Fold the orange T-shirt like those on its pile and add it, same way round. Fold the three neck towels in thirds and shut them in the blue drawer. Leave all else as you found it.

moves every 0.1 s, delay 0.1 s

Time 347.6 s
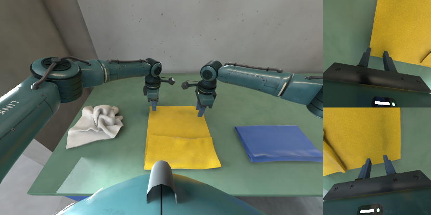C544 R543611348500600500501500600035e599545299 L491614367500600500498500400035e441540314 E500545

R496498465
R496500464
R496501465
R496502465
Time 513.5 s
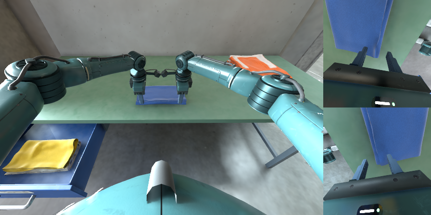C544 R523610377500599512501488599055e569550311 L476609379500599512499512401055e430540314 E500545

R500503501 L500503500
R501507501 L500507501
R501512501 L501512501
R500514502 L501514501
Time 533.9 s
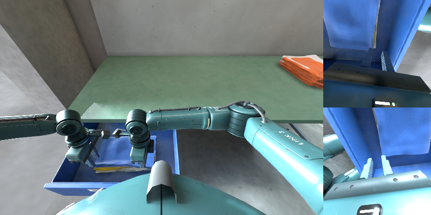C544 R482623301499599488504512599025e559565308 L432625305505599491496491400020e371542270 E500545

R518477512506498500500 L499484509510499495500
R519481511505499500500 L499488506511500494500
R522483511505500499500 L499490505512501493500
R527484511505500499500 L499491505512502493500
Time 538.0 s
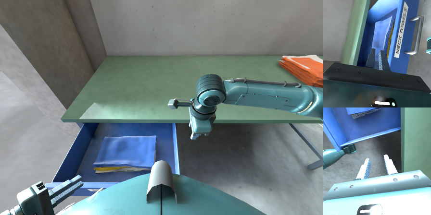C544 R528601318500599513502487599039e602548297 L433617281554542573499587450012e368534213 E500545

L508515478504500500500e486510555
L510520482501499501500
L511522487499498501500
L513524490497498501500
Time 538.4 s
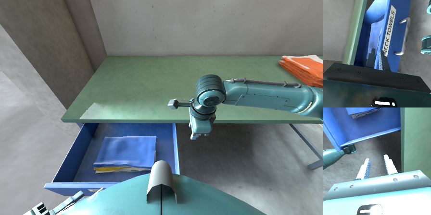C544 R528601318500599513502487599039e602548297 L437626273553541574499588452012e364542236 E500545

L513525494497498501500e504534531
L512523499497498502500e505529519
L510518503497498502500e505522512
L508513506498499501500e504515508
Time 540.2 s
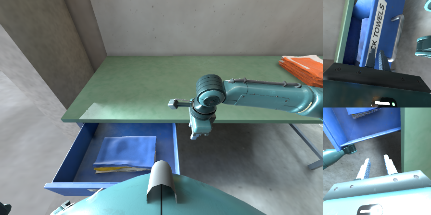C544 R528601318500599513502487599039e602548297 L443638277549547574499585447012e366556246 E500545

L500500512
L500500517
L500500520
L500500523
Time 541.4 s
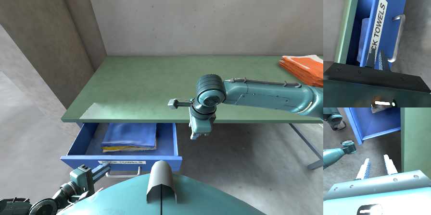C544 R528601318500599513502487599039e602548297 L444637304549546574499585447012e367556251 E500545

L500500529
L500500529
L500501528
L500501528e505503515
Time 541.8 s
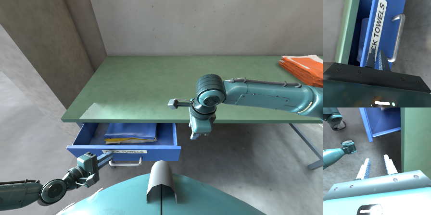C544 R528601318500599513502487599039e602548297 L444637316549547574499585447012e368558255 E500545

L500501527
L500501527
L500501525
L500501522
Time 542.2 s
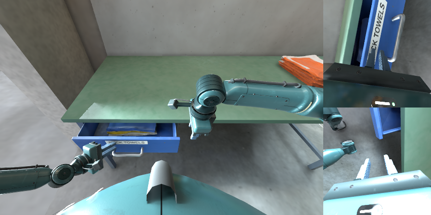C544 R528601318500599513502487599039e602548297 L444637328549547574499585447012e370559260 E500545

L500501520
L500501518
L500501517
L500501514
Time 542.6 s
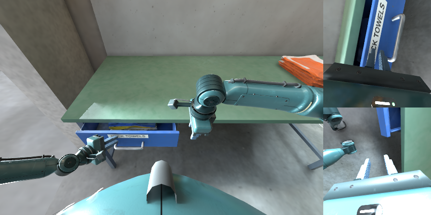C544 R528601318500599513502487599039e602548297 L444637336549547574499585447012e372560264 E500545

L500501512
L500501511
L500501510
L500501508
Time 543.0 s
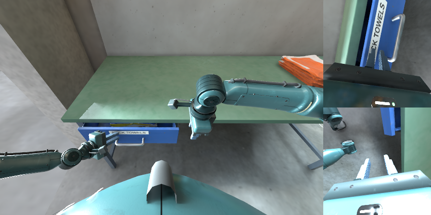C544 R528601318500599513502487599039e602548297 L445637341549547574499585447012e373561267 E500545

L500501506
L500501504
hold
hold
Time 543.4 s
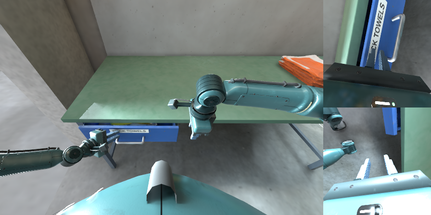C544 R528601318500599513502487599039e602548297 L445637343549547574499585447012e374561267 E500545

hold
L500501502
L500501504
L500501506
L500501507
L500501507
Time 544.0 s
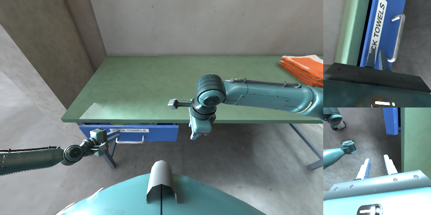C544 R528601318500599513502487599039e602548297 L445637344549547574499585447012e374562268 E500545

L499501506
L500501505
L500501505
L500501505
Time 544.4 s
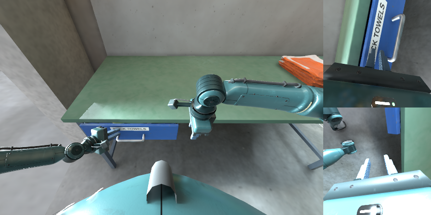C544 R528601318500599513502487599039e602548297 L445637347549547574499585447012e375562269 E500545

L500501505
L499501504
L499501504
L499501504
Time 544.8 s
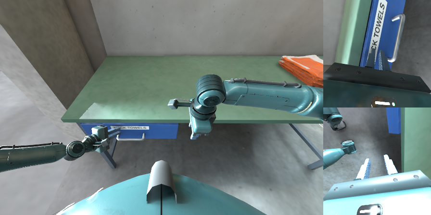C544 R528601318500599513502487599039e602548297 L445637348549547574499585447012e375562270 E500545

L500501505
L500501505
L499501504
L499501504
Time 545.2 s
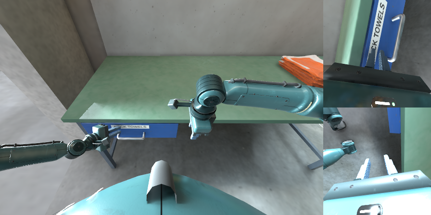C544 R528601318500599513502487599039e602548297 L445637350549547574499585447012e376562271 E500545

L499501504
L499501504
L499501505
hold
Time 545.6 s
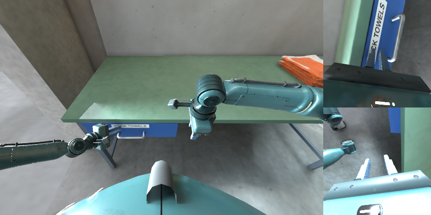C544 R528601318500599513502487599039e602548297 L445637351549547574499585447012e376563271 E500545

hold
L499501502500499500505
R500500500500500500507 L499501500500499500513
R501499499 L498498496
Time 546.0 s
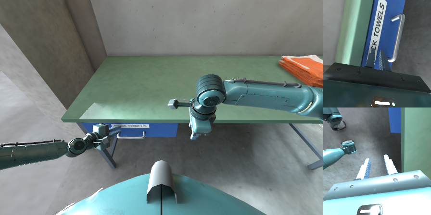C544 R528601318500599513502487599039e602548297 L445638350549547573499584446020e376563271 E500545

R502498498500500500511 L497493491501499500514
R504498497 L497492481
R505498495500500500507 L496491475499499501516
R506498494 L494489473498499501500
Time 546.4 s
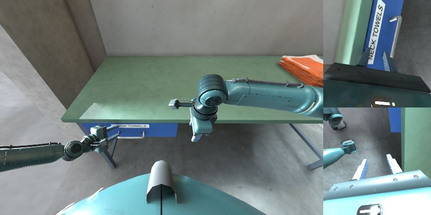C544 R530600317500599513502487599058e604548295 L443635345548547574499584447042e373559267 E500545

R506497494500500500506 L493489473497499500514
R507497495 L492487475497499500500
R508497494500500500506 L491484475497500501510
R509497494 L491483476497500501500
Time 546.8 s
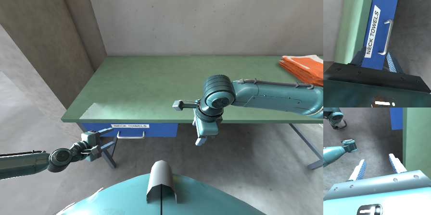C544 R532599314500599513502487599071e607547293 L440630333546551573499582443065e368552258 E500545

R509497494 L491483476497499500506
R508498495 L492485479498499500500
R507498495 L492487482
R506498496 L493489485499500500500
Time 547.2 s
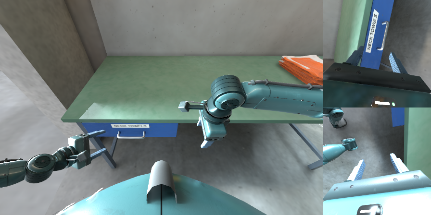C544 R536598312500599513502487599073e610546290 L436623323545554571499580440074e365545247 E500545

R505498497500500499507 L495491487498500500506
R503499498 L497493491
R502500498500500500500 L497495494
L498497497
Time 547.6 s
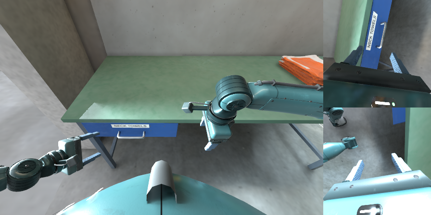C544 R538597310501599514502486599080e612546289 L434619318545555570499579439080e364542241 E500545

hold
hold
hold
hold
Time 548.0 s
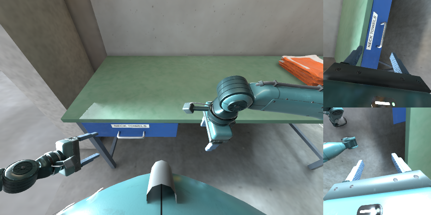C544 R538597310500599514502486599080e612546289 L433619318545555570499579439080e364542240 E500545

hold
hold
hold
hold
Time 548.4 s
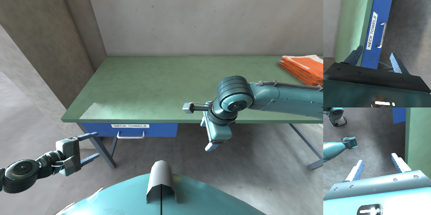C544 R538597310500599514502486599080e612546289 L433619318545555570499579439080e364542240 E500545

hold
hold
hold
hold
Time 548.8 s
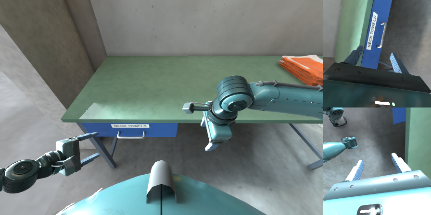C544 R538597310500599514502486599080e612546289 L433619318545555570499579439080e364542240 E500545

done
